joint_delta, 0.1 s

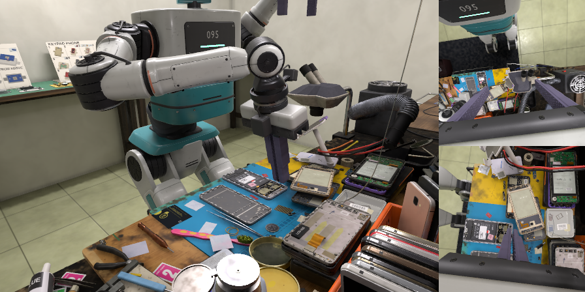R joints 75 40 -72 89 -92 87 -40, 515 -155 47, 1 25 -97, 100 -6 0, 5. L joints 142 21 -101 81 -43 106 -118, 380 88 386, 0 0 -100, 0 100 0, 128. Torso joints 253. Camera 843 -653 341, -67 65 -36, 70 71 -3

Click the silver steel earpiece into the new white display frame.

R478496492496490479479501 L500500500501500500501500
